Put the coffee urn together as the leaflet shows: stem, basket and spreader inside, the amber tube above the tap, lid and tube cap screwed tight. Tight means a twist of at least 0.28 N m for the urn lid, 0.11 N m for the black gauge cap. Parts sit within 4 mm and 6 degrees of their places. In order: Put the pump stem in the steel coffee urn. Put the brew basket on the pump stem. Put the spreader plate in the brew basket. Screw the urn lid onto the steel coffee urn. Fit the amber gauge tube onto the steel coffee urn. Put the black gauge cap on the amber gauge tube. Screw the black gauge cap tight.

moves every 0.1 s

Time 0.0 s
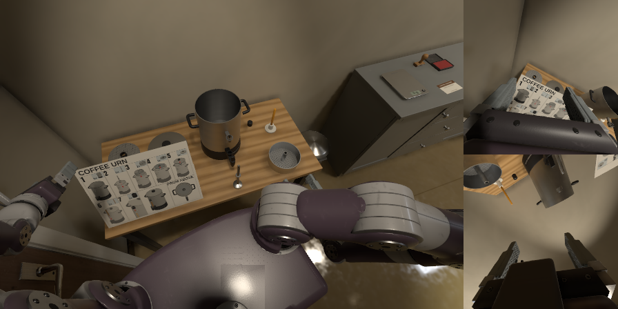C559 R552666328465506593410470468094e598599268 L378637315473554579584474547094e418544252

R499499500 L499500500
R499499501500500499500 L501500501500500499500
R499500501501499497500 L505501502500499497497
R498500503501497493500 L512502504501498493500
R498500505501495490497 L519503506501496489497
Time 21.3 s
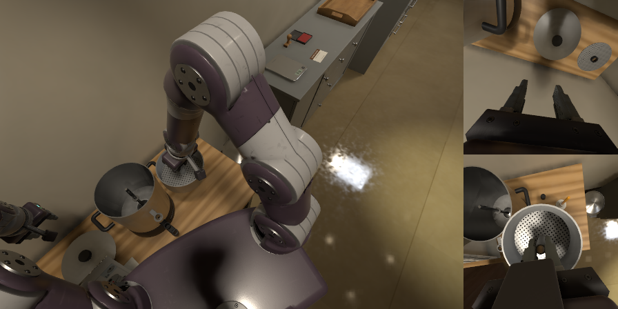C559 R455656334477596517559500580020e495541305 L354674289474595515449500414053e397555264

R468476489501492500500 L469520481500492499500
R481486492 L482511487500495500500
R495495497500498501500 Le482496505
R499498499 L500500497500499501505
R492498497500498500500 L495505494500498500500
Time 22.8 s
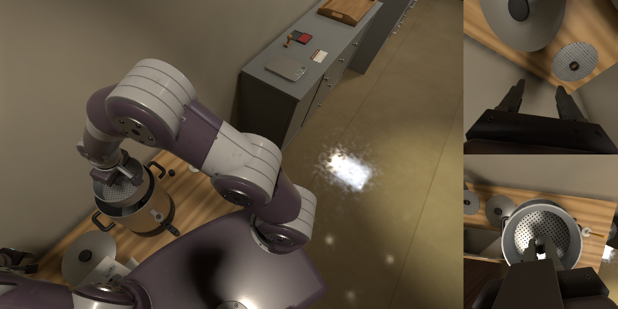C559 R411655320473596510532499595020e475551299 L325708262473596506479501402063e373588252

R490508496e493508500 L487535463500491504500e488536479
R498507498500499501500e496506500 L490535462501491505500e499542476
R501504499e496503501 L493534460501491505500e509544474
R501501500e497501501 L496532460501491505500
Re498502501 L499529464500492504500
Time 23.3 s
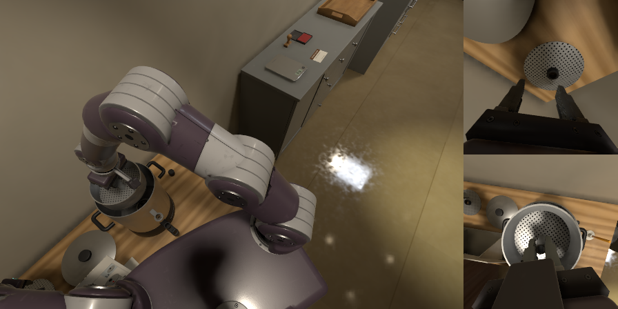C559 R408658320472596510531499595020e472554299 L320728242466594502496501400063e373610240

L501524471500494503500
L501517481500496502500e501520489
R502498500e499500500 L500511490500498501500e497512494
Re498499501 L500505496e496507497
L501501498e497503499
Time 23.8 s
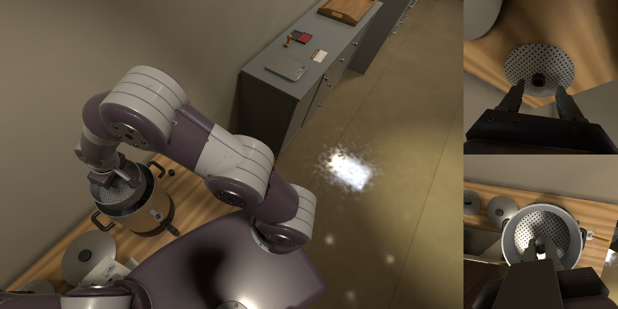C559 R408658320472596510531499595020e472554299 L319735235465594500501500400063e373620235

L502500499e499502499
Le499501499
hold
hold
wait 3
R502498500 L502498500
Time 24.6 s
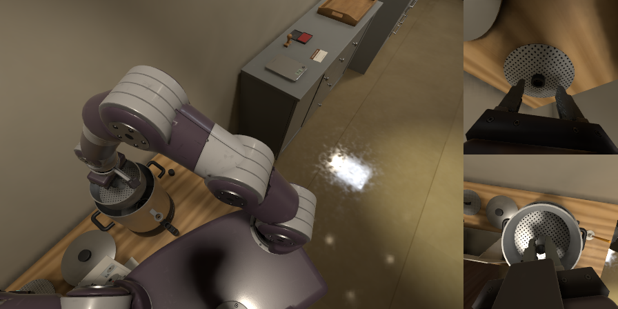C559 R408657320472596510531499595020e472554299 L319735235465594500501500400063e373620235

R503498500
Le497499500
hold
hold
R501502500 L500502501
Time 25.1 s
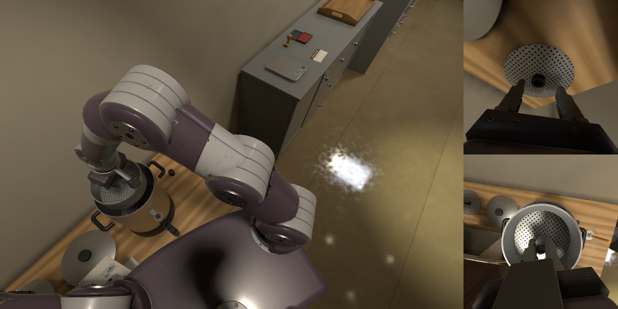C559 R408657320472596510531499595020e472553299 L319735235465594500501500400063e374620235

R502505501 L499505503
R503508501 L498510503
R503508501 L496514503500501500500
R502508501 L496512502
R502508500 L498507501
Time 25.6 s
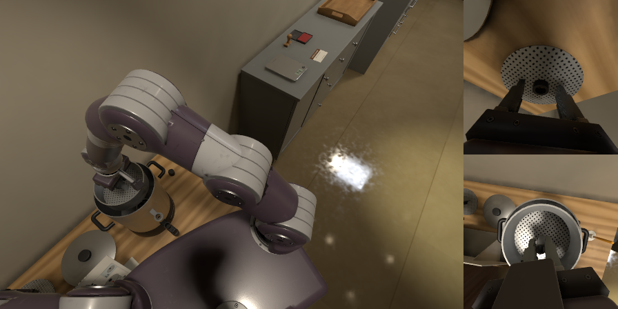C559 R409663321472596510531499595020e470556300 L317742236465594501500500400063e372626235

R502511499 L500503500
R502514499 L501500500500500501460
R502518500 L501499500500500501460
R501521500 L501499500500500500460
R501520500 L501499500500500500488
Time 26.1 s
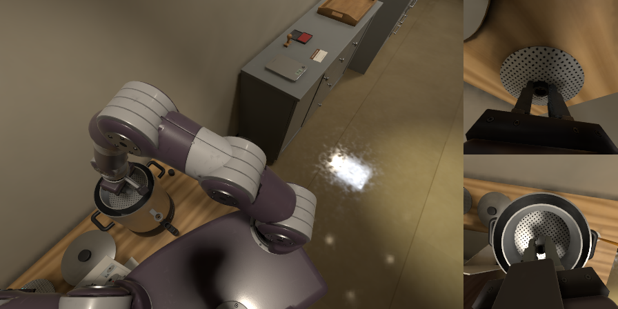C559 R409672321472596510531499595020e466562302 L317742236465593500500500400031e372627236

R502519500
R503516500
R502512500
R502510499
R502509499
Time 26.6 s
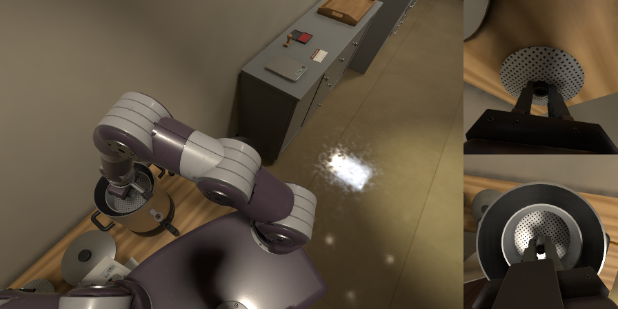C559 R409681321472596510531499595020e462568303 L317742236464593500500500400031e372627236

R502507500
R501504500
hold
hold
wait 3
R502499500500500500516
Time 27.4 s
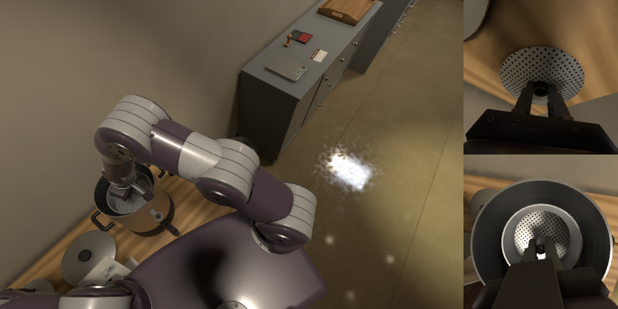C559 R409683321472596510531499595020e461570304 L317742236464593500500500400031e372627236

hold
hold
hold
R501496500 L501496500
R501491499 L501490500
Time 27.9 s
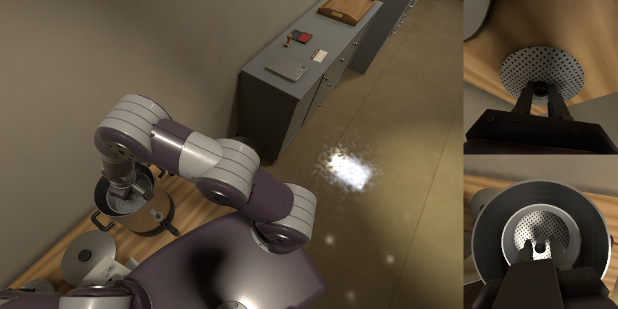C559 R409682321472596510531499595036e462570304 L317741237464593500500500400031e372627236

R502483499 L502480503500501500500
R502476500 L506470510500502499500
R504474502500501500500e505491498 L511462517500504499500e505464509
R508478506500502500500e511486499 L515458523500506499500e511460512
R515481514500504500500e513486505 L518456527500507498500e512459514
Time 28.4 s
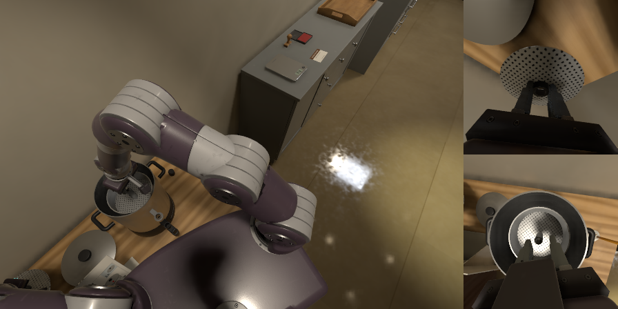C559 R410672322472596510532499595036e467562303 L321725244465594502494500400031e374609240

R523480523500507500500e516483509 L519456528500507498500e508477508
R530482529500510500503 L520458528500507498500
R534485534500512500500 L522458529500508499500
R537493537500512500500 L524459529500508499500
R537501539500513500500 L525460529500508498500
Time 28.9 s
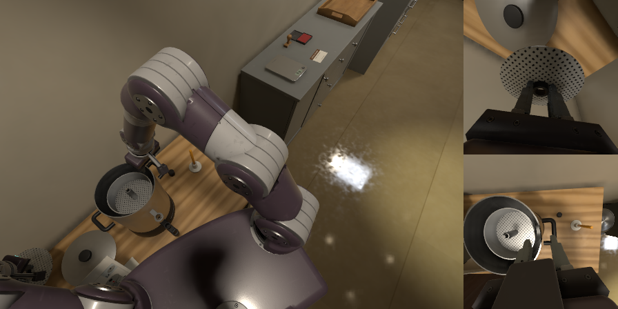C559 R428665341474595515551500586039e477554310 L333701260467594507478500402031e383587248

R536510539501513499503e508501512 L527461529500509498500e516461515
R535517538501513499500e505505511 L528461530500509499500e518462514
R533522536500513500500e505508512 L529463530500510499500e522465513
R531527536500512501500e505510513 L531464529500510498500e524467512
R530530535501511500500 L533465529500511498500e526469511
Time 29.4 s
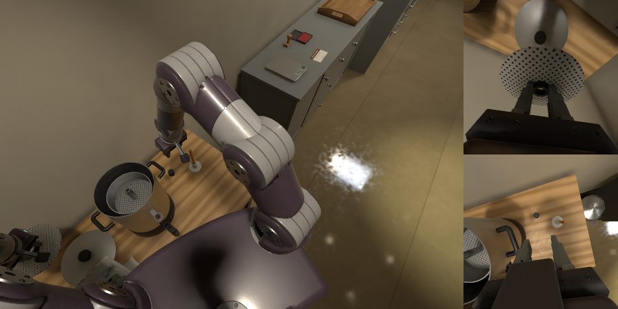C559 R445676360479595521570500571042e483560322 L348681275471595512461500408031e394566255

R528533535501510500500 L534467530500512499500e528472510
R523535533501510501500 L536470531500512500500
R518536530501508501500 L539471531500513500500
R512532523501505500500 L541474531500514499500
R505525515501503500500 L542477532501515500500
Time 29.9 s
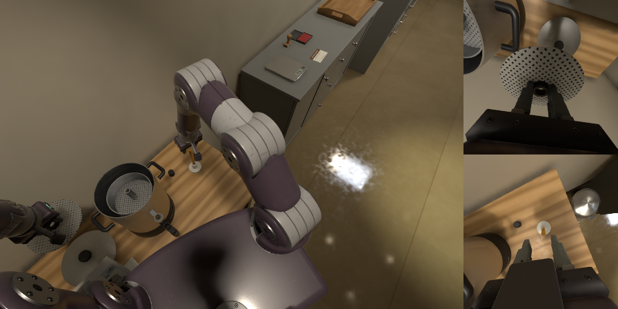C559 R453694374482595524579500561042e483577336 L366667289474595518442500418031e409552259

R501516508 L544481533501516500500
R500508503 L546485533501517500500
L547490533502517501500
L548494533502517501500
Re498499504 L549499533502518500500e523504505
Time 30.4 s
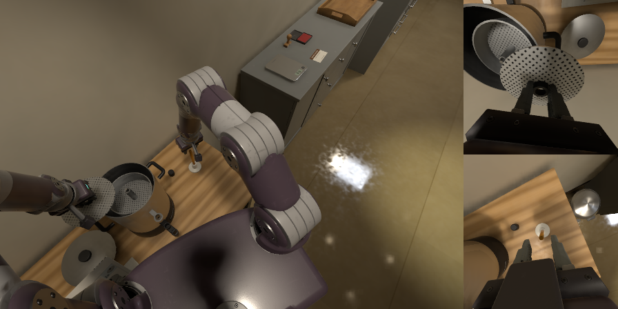C559 R453698376482595525580499560042e483582337 L389661306479594528420499440031e422547263

L549504532502518500500
L544508528502515500500
L536511522502512500500
L525511515502508500500
L513509507501504500500
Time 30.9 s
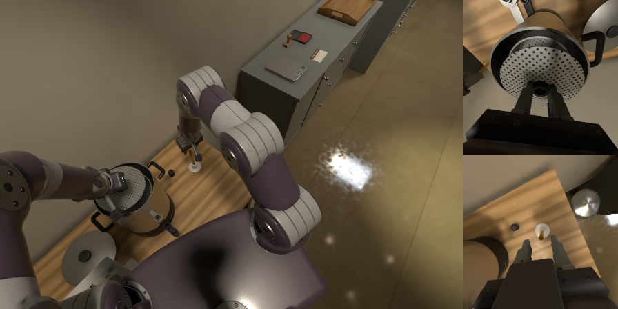C559 R453699376482595525580499560042e483582337 L409668318486593534407500462031e430553266

L505506502
L502503500
hold
hold
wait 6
R500499499 L500500499
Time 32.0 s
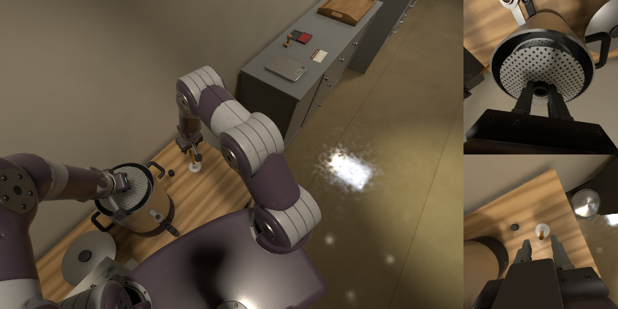C559 R453699376482595525580499560042e483582337 L409669319486593535407500463031e430555267

hold
L500499499
hold
hold
L501502499500500499500
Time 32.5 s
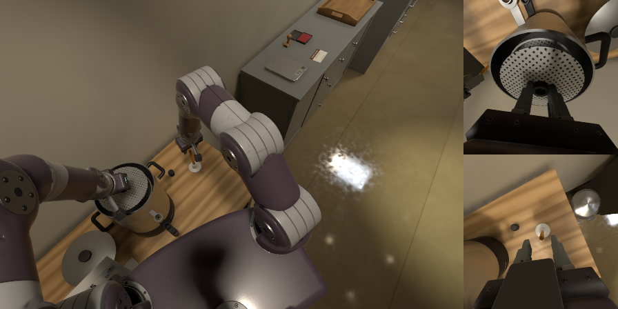C559 R453698376482595525580499560042e483582337 L409670319486593535407500463031e430556267

L501505500
L501508500
L501510501499500499500
L501509501
L501507500
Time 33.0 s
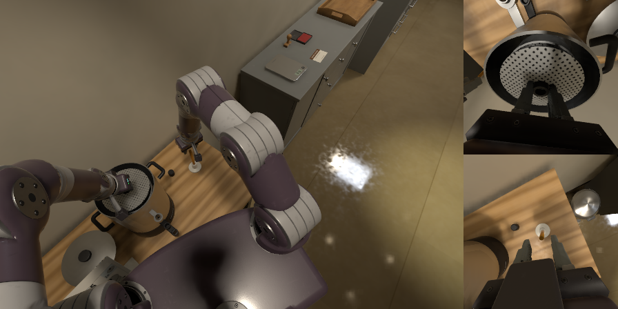C559 R453698376482595525580499560042e483582337 L409674320488594533407501463031e430561267

L501507499
L501507499
L501507498
L501507499
L500505499
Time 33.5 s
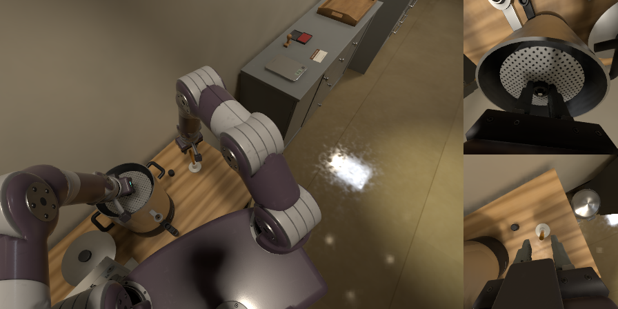C559 R453698376482595525580499560042e483582337 L409679320488594533407501463031e430566267

L500503499
L501501499
hold
hold
hold
hold
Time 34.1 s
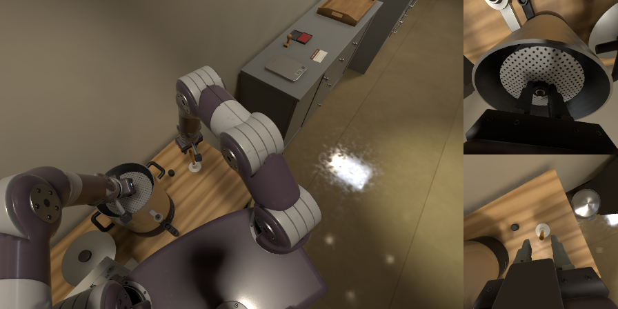C559 R453698376482595525580499560042e483582337 L409680319488593533407501463031e430567267

L501499500500500500516
hold
hold
hold
L500496499
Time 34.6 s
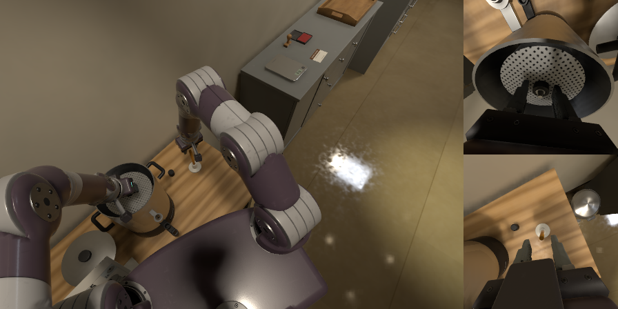C559 R453699376482595525580499560042e483582337 L409680320488593533407501463047e430566267

L500490499
L499484497
L497479495500499500500
L490475490499496500500
L479473481498494501500
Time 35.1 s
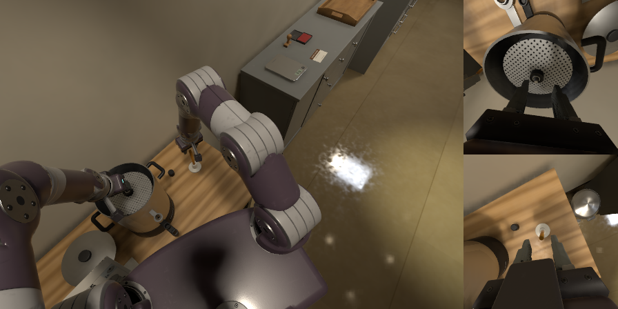C559 R453698376482595525580499560042e483582337 L406669317486594532409501459047e430558265

L469475473496495501507
L462482466493498502500
L458492462491501502509
L457502462491502502500
L458513463491502501506
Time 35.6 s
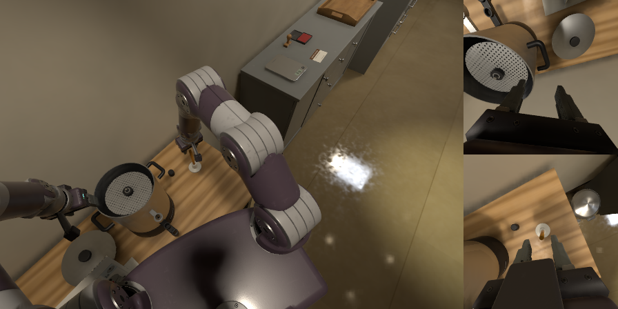C559 R453698377482595525580499560042e483582337 L385665299484597521409494460067e424552257

L460521464491502500500
L463527467491504500505
L466533469492506499500
L470538472493507498505
L474541475493509498500
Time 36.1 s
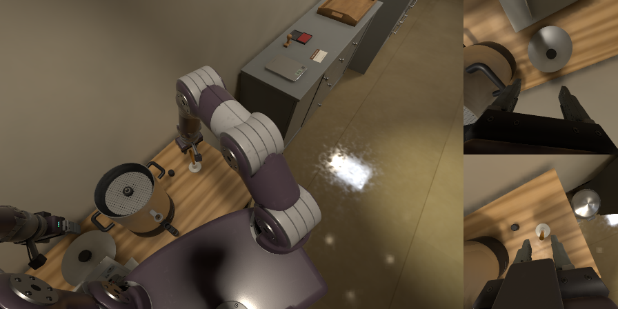C559 R453698376482595525580499560042e483582337 L367682283490599509405493471076e405564259

L478545478494511498500
L482548482495513498500
L485550485495515497500
L489551488496516497500
Re499501499 L493551491497514497500e471544507
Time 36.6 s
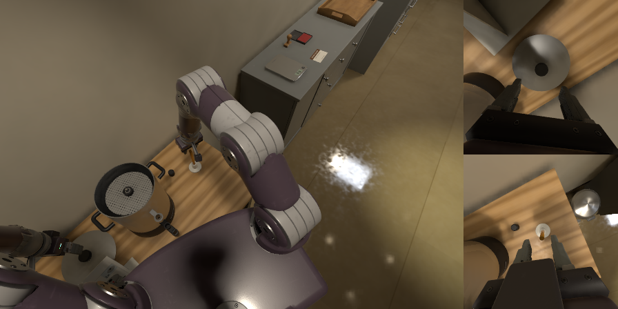C559 R453698376482595525580499560042e483582337 L358707276498600502400499495076e388587261

L496550494498510499500
R501500499 L498544496499505500500
L500534498
L502521499
L502509499
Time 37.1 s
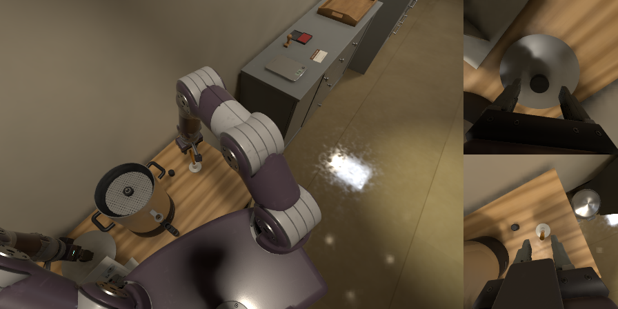C559 R453699376482595525580499560042e483582337 L357728274501600500400501505076e381606262

L501502500
hold
hold
hold
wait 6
L502502500
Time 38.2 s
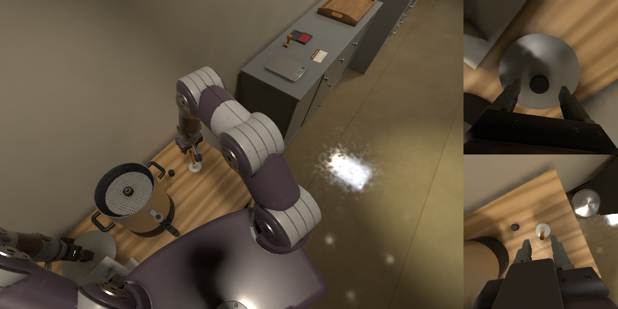C559 R453699376482595525580499560042e483582337 L357729274500600500400500505076e381607263

L502507501
L502512501500501500500
L503515501
L503513501
L502508500500500501500
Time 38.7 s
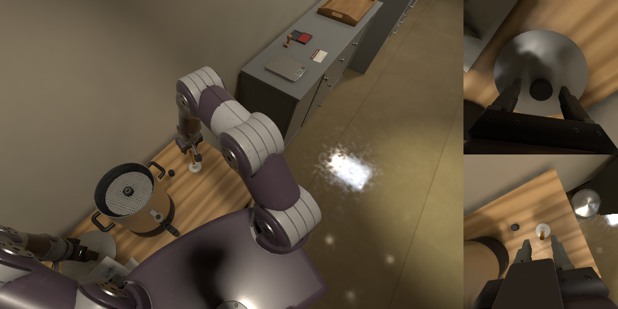C559 R453699376482595525580499560042e483582337 L358736275501600500400501505076e381613263

L501503500
L501500500
hold
L501499499500500500460
L501499499500500500460
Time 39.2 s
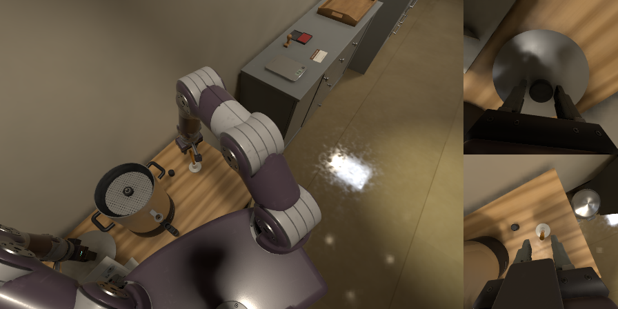C559 R453699376482595525580499560042e483582337 L357737275500600500400500506044e381614263

L501499500500500500478
hold
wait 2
L501493500
L501485500
L501473499
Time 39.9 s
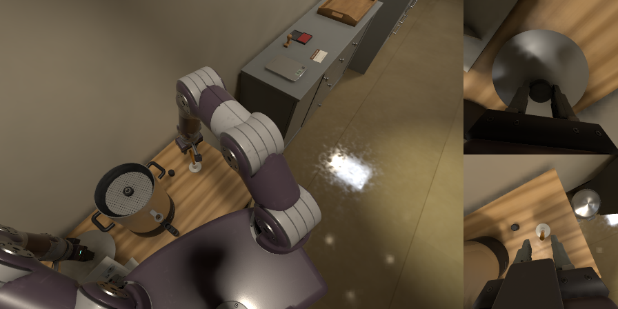C559 R453699376482595525580499560042e484582337 L358734275500600500400500506043e381612263

L501461499
L501452499500498500500
L501447499500495499500
L500445499500493499500
L499445498499493499500
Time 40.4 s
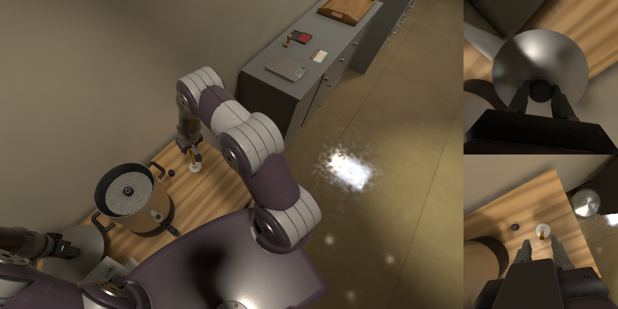C559 R453699376482595525580499560042e483582337 L357709274500600501400500499043e385588261

L499446498499493498500
L500445499499492497500
L501445500499492497500
L502445501498493497500
L505446502498494497500
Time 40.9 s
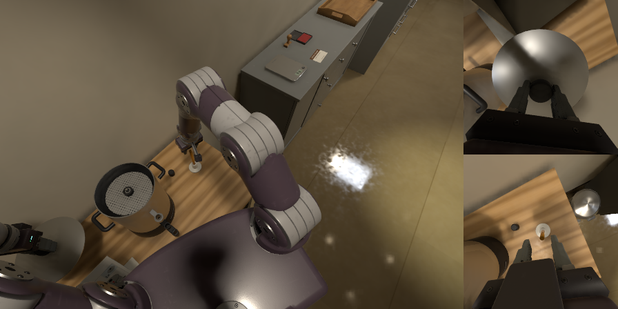C559 R453699376482595525580499560042e483582337 L357679274504600498401504485043e393566258

L507446504498494496500
L512447509498496496500
L518451515498499497500
L526459521498502497500
L534469527498505498500
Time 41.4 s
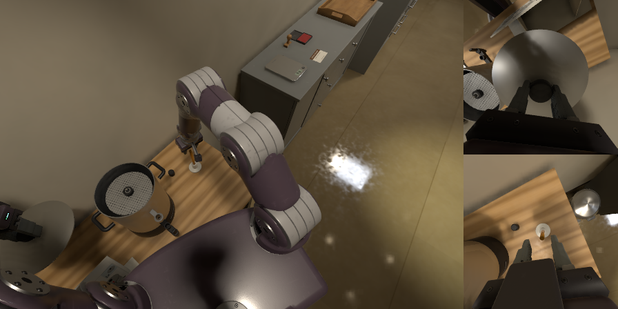C559 R453699376482595525580499560042e483582337 L365653281510599495402509480043e406551257

L539479531498507499500
L541488533499509500500
L542495534501510501500
L542500534502510501500
L542504534504509502500
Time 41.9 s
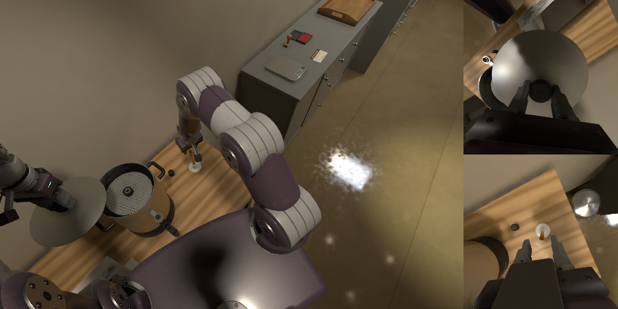C559 R453699376482595525580499560042e483582337 L386648299507599492400506497043e418547263

L541507535505510503500
L540509534505512503500
L539511532505512502500
L532513527504511501500
L523513520503509501500
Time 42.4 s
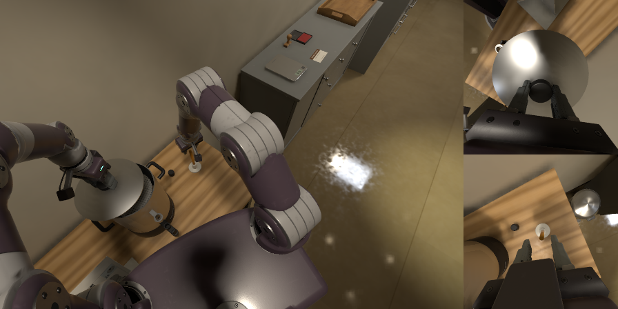C559 R453699376482595525580499560042e483582337 L405654315501600498401501515043e427549271

L514511511502505500500
L506509503
L502505500501501500500
L501501499
L501499499
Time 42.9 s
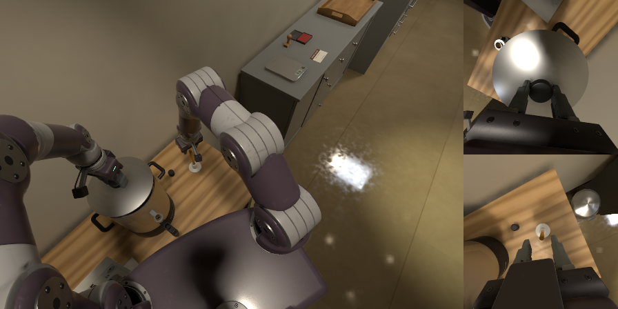C559 R453699376482595525580499560042e483582337 L410659319500600500403500522043e428551274

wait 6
L500499499
hold
hold
hold
R500502500 L501502498
R499507501 L501505498
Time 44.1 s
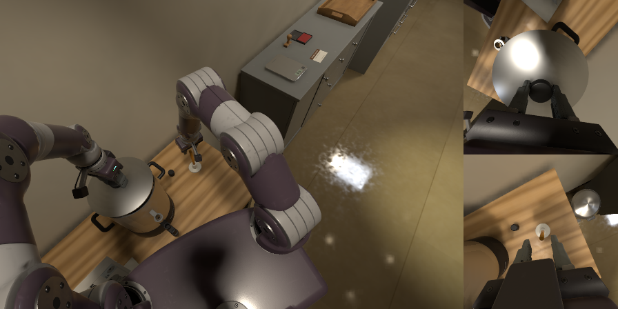C559 R453699376482595525580499560042e483583337 L409660319500600501403500522043e427552274

R498512503 L501508499
R498515505 L500510500
R498513505500500501500 L500510499
R499508502 L501508499
R500503500 L501505499
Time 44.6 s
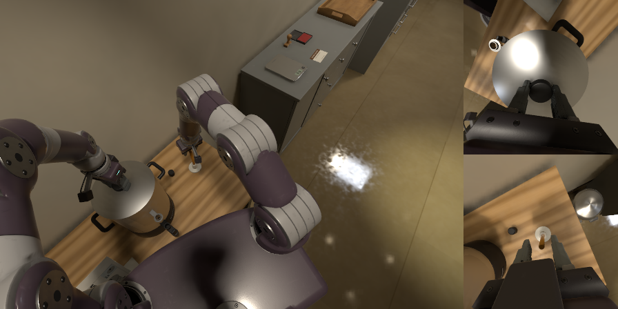C559 R451706379482595524580500560042e481589340 L409666319500600500402500522043e426555277

R501500499 L501502499
hold
hold
R500499499500500500460
hold
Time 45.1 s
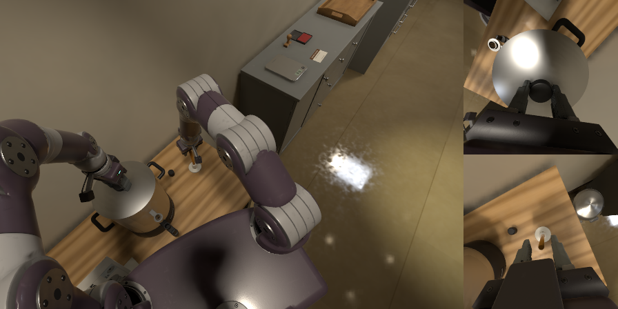C559 R451707379481595525580500560037e481589340 L409666319500600501403500522043e426555277

hold
hold
hold
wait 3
L501501498500511500500
L501501499500523500500
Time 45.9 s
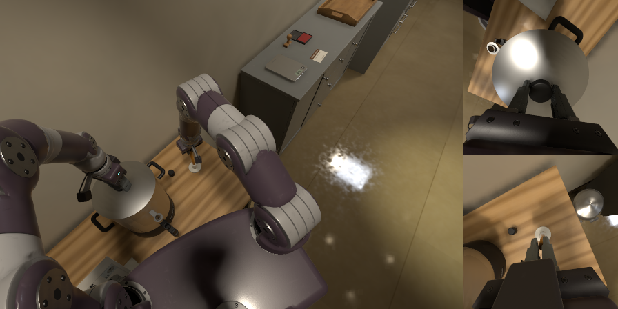C559 R451707379481595525580500560011e481589340 L409666319500600501406500534043e426555277

L501501499500534501500
L501501499499541501500
L501501499499544501500
L501501499500545501500
L501501498500545501500
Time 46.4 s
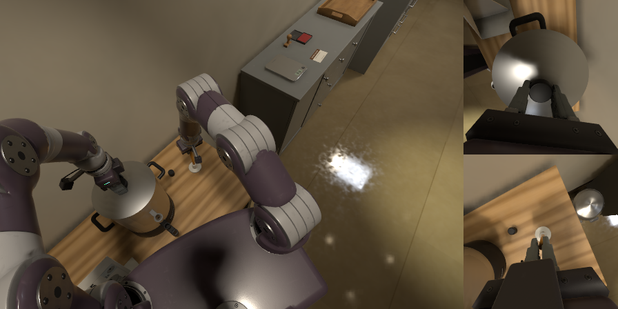C559 R451707379481595524580500560011e481589340 L410667319501600500460500591043e426555278

L501501498500544501500
L501501498500541501500
L501500498500536501500
L501500498500529500500
L501500499500523500500
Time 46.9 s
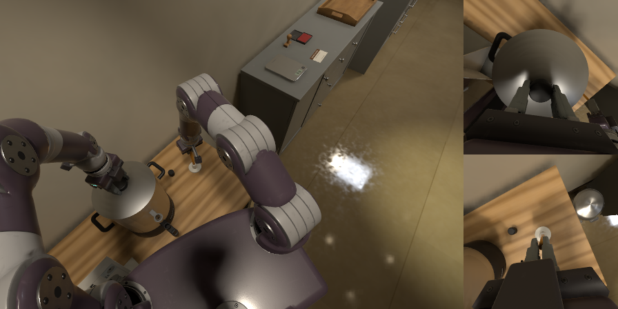C559 R451707379481595524580500560011e481589340 L410667319500600500525500597043e426555278

L500500499500518500500
L500500499500515500500
L501500499500513501500
L501500498500510501500
L501500498500506500500
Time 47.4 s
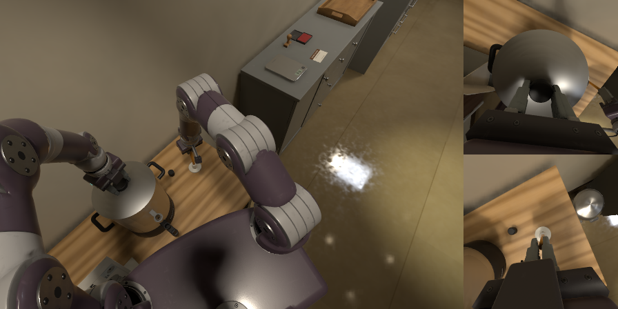C559 R451707379481595524580500560011e481589340 L409667319500600500546500589043e426555278

hold
hold
L500501499500501500516
hold
hold
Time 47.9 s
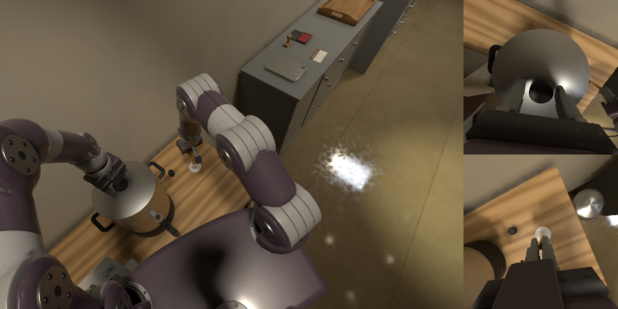C559 R451706379481595524580500560011e481589340 L409667319500600500547500588059e426556278

hold
L501498499
R501494499 L501494499
R500487499 L501489499
R500480499 L501483499
R501475498 L500478499
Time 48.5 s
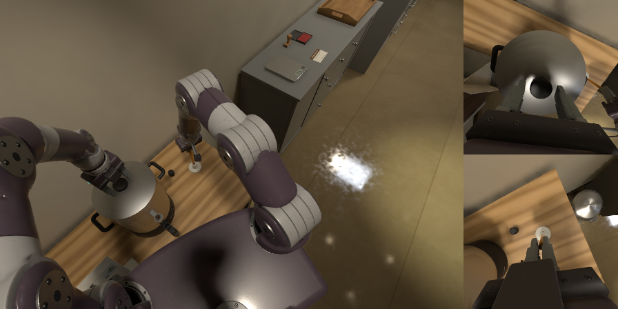C559 R451703379481595525580500560011e482585339 L410664319500600500547500588059e427553276

R502469501 L499479498502500501500
R503464505499501500500 L497482498505499502500
R508460512499503500500 L493479498508497503500
R512457519500505500500 L489475497511496505500
R515457524500506500500 L487474495512496506500
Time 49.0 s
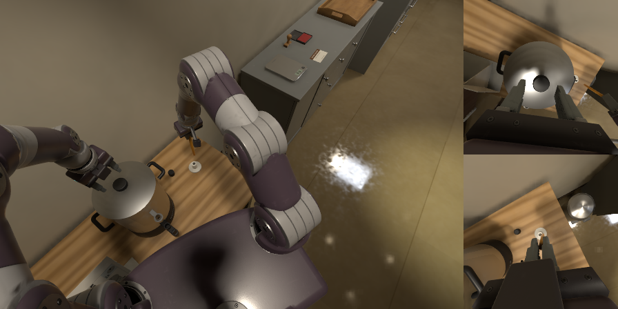C559 R454684383482595525582500558011e488570337 L407653319496599510545493589059e430546265

R516458526501506499500 L485476494511495505500
R515463524501506499500e508490499 L487482495509495504500e503489484
R513469521500505500500 L489487496506497503500e502491491
R509477515500503500500 L492491497503498502500e501495494
R505485508501502500500e503497500 L494493497501497501500e500496498
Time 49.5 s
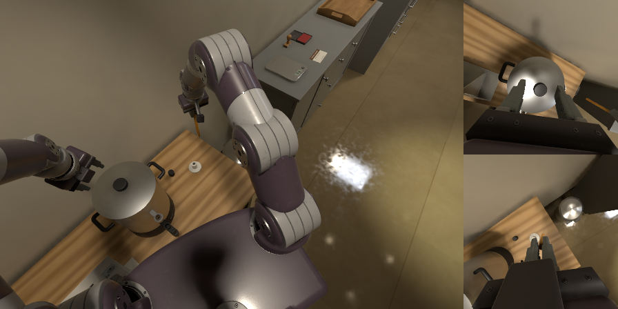C559 R461664396485595527587500549011e495562336 L399643316487595527539480590059e432541256

R503493503 L497496497
hold
hold
hold
L500499499
B499498506
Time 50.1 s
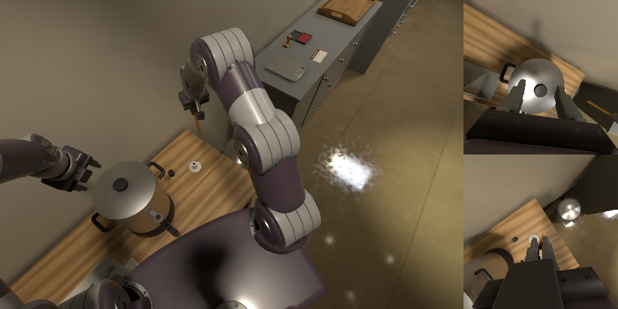C559 R462662397485595528588499548011e496561336 L398642316486595526537480591059e432540256

B499495518
B498492530
L502499499 B497490541
B496487552
B496484561
